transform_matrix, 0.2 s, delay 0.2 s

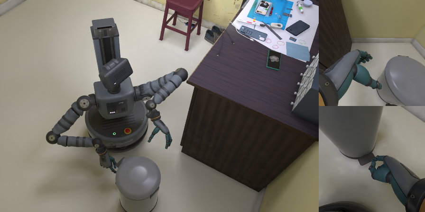R 326 -79 130, -19 47 -86, 92 -23 -33, 0, tips 33 78 95, 29 110 121, 5 40 64, -10 37 59, -22 37 54. L 413 178 441, 50 -39 -77, -56 -83 6, 88, tips 15 5 125, 21 -98 126, 4 -98 125, -13 -99 122, -27 -98 106. Camera 1088 -80 1774, -56 20 -80, 27 96 5
right matrix: 0.355 0.916 -0.186 0.326 0.852 -0.235 0.468 -0.079 0.385 -0.325 -0.864 0.130; gripper: 0.000; thumb: 0.033 0.078 0.095; index: 0.029 0.110 0.121; middle: 0.005 0.040 0.064; ring: -0.010 0.037 0.059; little: -0.022 0.037 0.054
left matrix: 0.665 -0.556 0.499 0.413 -0.401 -0.829 -0.389 0.178 0.630 0.059 -0.774 0.441; gripper: 0.088; thumb: 0.015 0.005 0.125; index: 0.021 -0.098 0.126; middle: 0.004 -0.098 0.125; ring: -0.013 -0.099 0.122; little: -0.027 -0.098 0.106

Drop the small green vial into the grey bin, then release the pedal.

right matrix: 0.354 0.916 -0.190 0.308 0.852 -0.233 0.469 -0.095 0.385 -0.328 -0.863 0.142; index: 0.028 0.110 0.121; ring: -0.010 0.038 0.059
left ring: -0.012 -0.099 0.122; little: -0.028 -0.099 0.105
